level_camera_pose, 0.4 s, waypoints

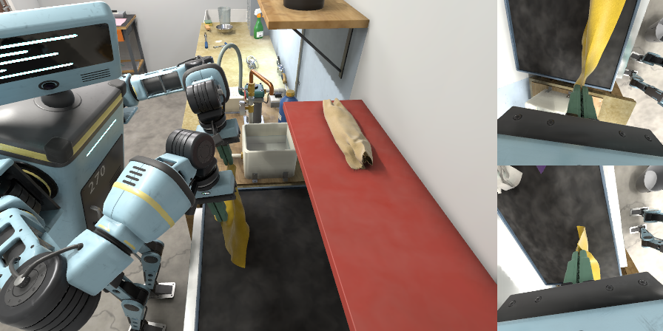R -62 543 424, 23 97 -1, -97 23 3, 2. L -56 540 622, 24 97 0, -97 24 4, 2. Base. Camera 746, 0 67 74, 100 0 0
R485636356523597499403523503002 L486635406524597500403524504002 B500500500

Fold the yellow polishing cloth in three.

R485630358527596502404527494004 L482630408527596502404527495000
